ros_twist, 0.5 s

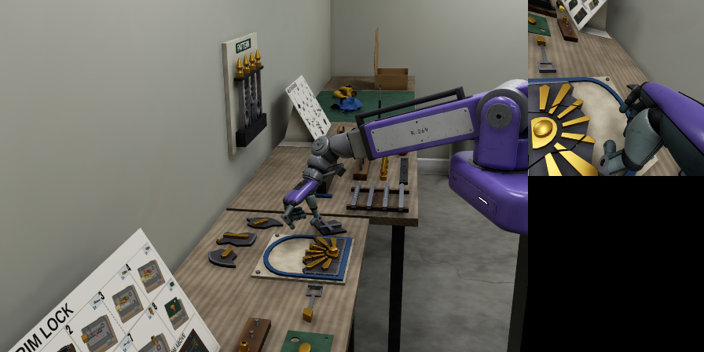R 494 -223 71, -6 20 -98, 93 37 2, 27, tips 16 16 107, 16 80 107, 7 36 86, -9 31 78, -18 32 69. Base. Camera 733 1225 716, -9 -94 -32, -99 11 -4

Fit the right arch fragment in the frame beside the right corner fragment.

twist: {linear: {x: 0.225, y: 0.013, z: 0.014}, angular: {x: -0.12, y: -0.23, z: -0.91}}
gripper: {position: 0.016}
thumb: {thumb_x: 0.002, thumb_y: 0.010, thumb_z: -0.002}
index: {index_x: 0.002, index_y: -0.014, index_z: 0.000}
middle: {middle_x: -0.002, middle_y: 0.000, middle_z: 0.000}
ring: {ring_x: 0.000, ring_y: 0.000, ring_z: 0.000}
little: {little_x: 0.000, little_y: 0.000, little_z: 0.000}
cmd_vel: {linear: {x: 0.000, y: 0.000}, angular: {z: 0.000}}
